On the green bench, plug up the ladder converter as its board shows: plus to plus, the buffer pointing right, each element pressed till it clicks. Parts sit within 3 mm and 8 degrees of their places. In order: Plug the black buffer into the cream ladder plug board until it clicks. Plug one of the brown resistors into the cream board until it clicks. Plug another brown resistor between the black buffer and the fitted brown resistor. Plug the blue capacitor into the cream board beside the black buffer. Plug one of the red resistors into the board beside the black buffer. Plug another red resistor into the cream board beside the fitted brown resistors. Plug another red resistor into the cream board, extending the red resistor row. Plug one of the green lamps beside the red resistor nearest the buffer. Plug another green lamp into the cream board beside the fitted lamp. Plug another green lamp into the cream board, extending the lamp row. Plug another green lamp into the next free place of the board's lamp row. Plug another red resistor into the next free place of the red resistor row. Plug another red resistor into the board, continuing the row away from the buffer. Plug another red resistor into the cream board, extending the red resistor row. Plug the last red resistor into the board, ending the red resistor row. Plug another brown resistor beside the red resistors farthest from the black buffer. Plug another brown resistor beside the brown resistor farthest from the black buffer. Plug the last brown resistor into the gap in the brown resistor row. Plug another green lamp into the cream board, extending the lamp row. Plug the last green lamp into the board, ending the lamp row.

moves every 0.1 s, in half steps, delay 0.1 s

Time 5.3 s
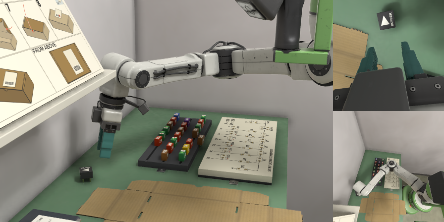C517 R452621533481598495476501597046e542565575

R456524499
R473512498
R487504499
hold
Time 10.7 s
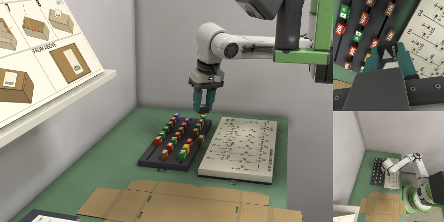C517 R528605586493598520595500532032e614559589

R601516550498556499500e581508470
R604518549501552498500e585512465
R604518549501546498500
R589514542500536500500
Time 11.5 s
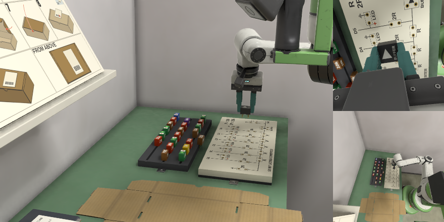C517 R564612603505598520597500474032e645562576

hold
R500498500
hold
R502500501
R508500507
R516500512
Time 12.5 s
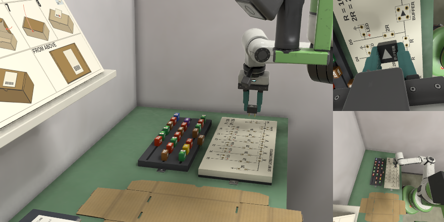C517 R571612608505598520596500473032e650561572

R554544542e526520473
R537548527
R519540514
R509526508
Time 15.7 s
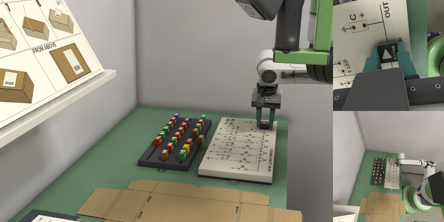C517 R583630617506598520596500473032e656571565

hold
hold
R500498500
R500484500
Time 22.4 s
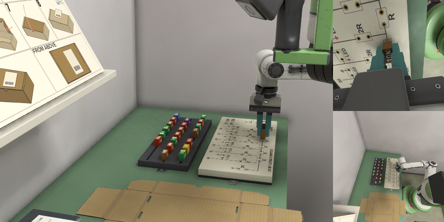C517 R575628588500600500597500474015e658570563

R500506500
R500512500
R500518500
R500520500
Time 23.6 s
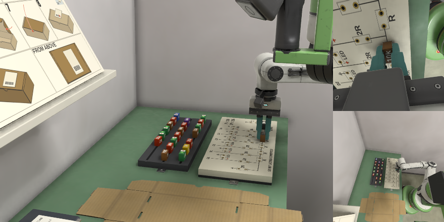C517 R575630588500600500597500474015e658572562

hold
R500500500
hold
hold
hold
R500500500500500500514
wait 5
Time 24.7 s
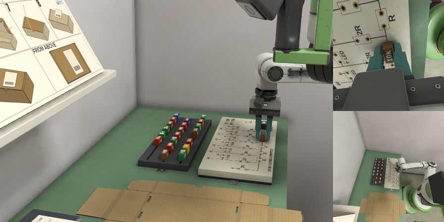C517 R575630588500600500597500474026e658572562

R500492500
R500474500
R495462501
R484466507
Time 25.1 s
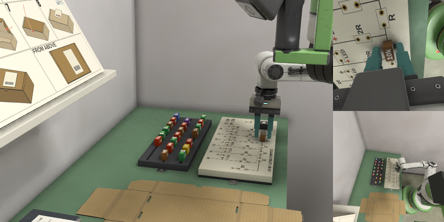C517 R575628588500600500597500474029e658571563

R465476516
R437488527
R412496538
R396500544e403498567
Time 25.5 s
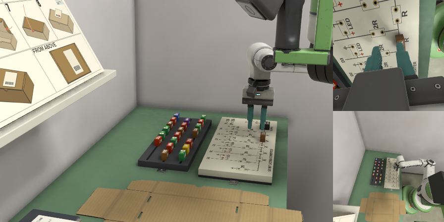C517 R568623592500600500597500474029e651568570

R390500546e393492564
R389500547e391492556
R388500549e388494546
R388500549e386494538
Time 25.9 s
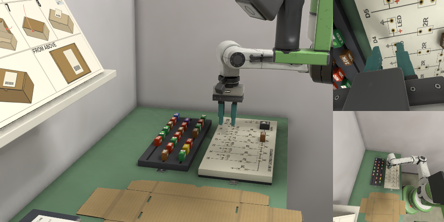C517 R545623601500600500597500474029e629567583

R387500548e384494530
R387500548e383490523
R392498547502502501500e386486515
R400498545
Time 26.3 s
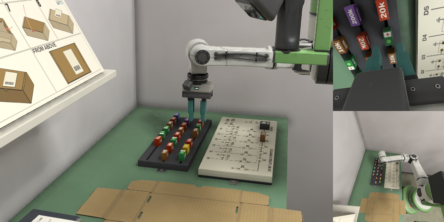C517 R521623612500600499597500474029e604566590

R413502539
R441512527
R466516517
R488512509
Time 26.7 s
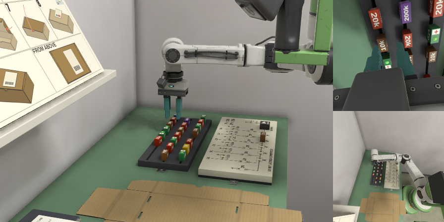C517 R503624619500600500596500473029e584564591

hold
hold
hold
R501516498500498500500
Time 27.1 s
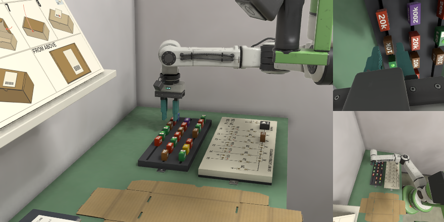C517 R501625620500600500596500473029e582565590

R501532498
R500534500e499512497
R500520500
R500508500
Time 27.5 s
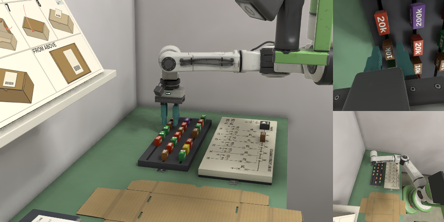C517 R501630620500600500597500474029e582568590

hold
hold
R500500500500500500471
hold
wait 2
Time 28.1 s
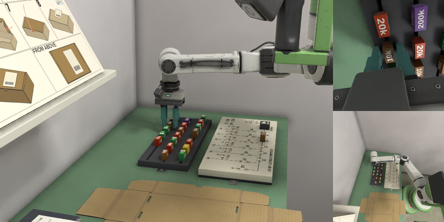C517 R501632620500600500597500474029e582568590

hold
hold
hold
hold
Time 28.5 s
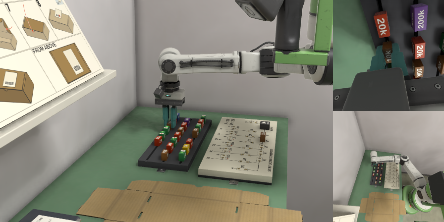C517 R501632620500600500597500474015e582568590

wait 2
R501478498
R503456499
R515442498
R530444493
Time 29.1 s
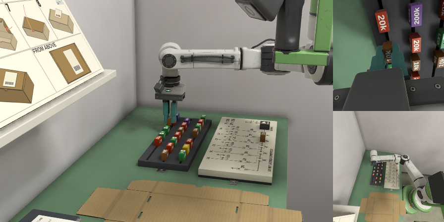C517 R502626620500600500597500474015e582566590

R558456486e563478508
R585474479e591488504
R607490474e610502496
R614498471e615508488
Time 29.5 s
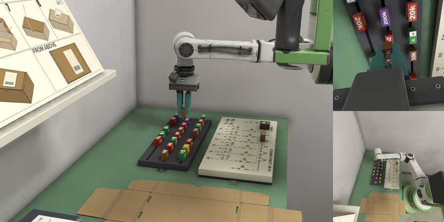C517 R516618617500600501597501474015e595562591

R618500471e616512479
R619502469e615506472
R619502469
R618500471
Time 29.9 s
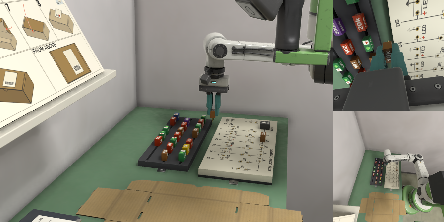C517 R541618610500600501597501474015e620564587

R618500471
R616502470e604502441
R610512473e594502438
R599522476e581510437
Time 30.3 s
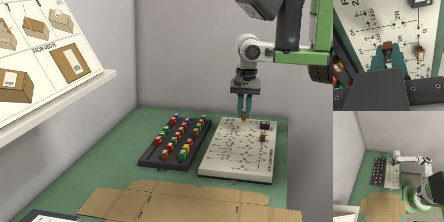C517 R565618604500600501597501474015e644565576

R571530483e556516450
R542530488
R519522495
hold
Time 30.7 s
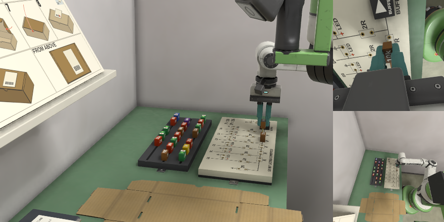C517 R578624601500600500597500474015e656568565

hold
hold
R500508500
R498516499
R498520499
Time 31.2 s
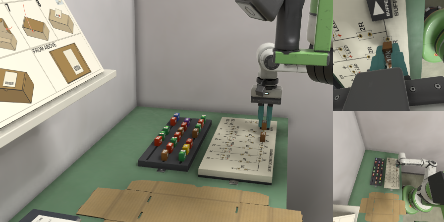C517 R579625601500600500597500474015e657569564

R500522500
R501524498
R500524500
R500524500
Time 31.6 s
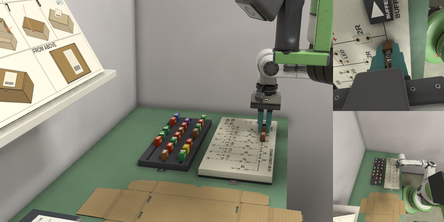C517 R579630601500600500597500474015e657572564

R500532500
R500528500
R500518500
R500506500
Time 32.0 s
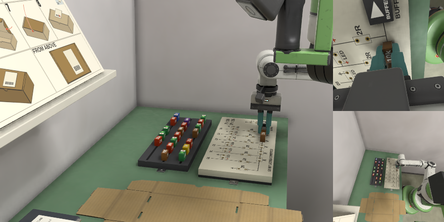C517 R579630601500600500597500474015e656573564

R500498500
R500496500
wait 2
R500500500
hold
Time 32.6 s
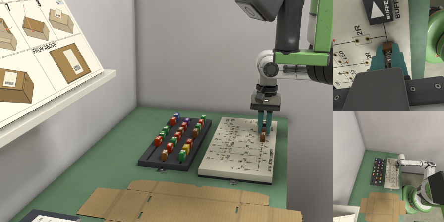C517 R579630601500600500597500474015e657573564

hold
hold
R500500500500500500514
hold
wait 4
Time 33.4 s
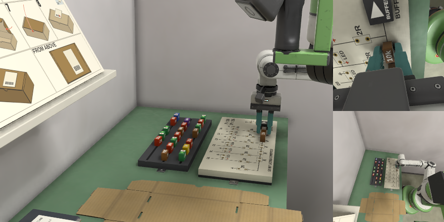C517 R579630601500600500597500474028e656573564

R500492500
R500474500
R496462502
R485466510
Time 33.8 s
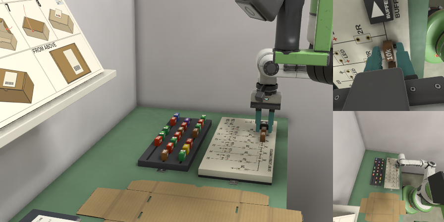C517 R579628601500600500597500474029e657572564

R464476520
R438488537
R416496550e419492563
R401500559500502500500e403488567
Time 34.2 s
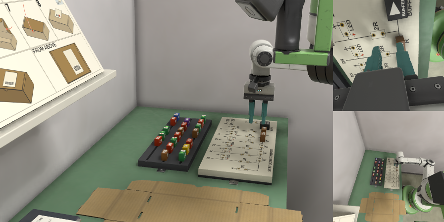C517 R571623605500600500597500474029e650569570

R395500565
R392500566
R393500564
R393500564e383488539
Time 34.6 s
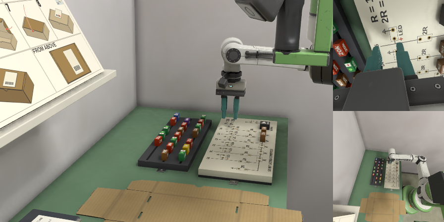C517 R550623619500600499596499473029e628567584

R392500566e378484531
R392498566e371480524
R396498563e371484513
R403498560e370486503
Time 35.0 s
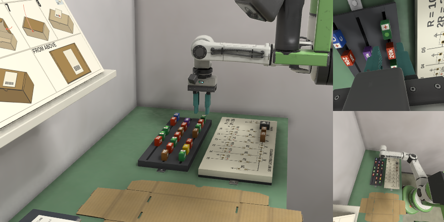C517 R527623632501600499596499473029e602564591

R418504551e382488494
R443512536
R468516522
hold
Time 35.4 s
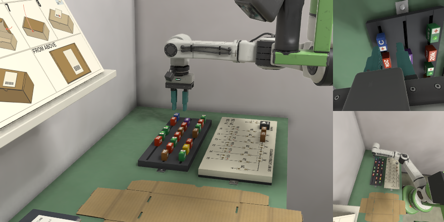C517 R509624643500600499596499473029e577562590

R498502503
hold
hold
R500518500
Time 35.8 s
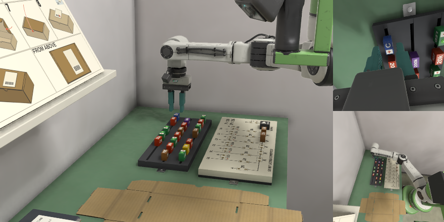C517 R508625644500600500596500473029e574562589

R501534498500498500500
R499534497
R500520500
R500510500
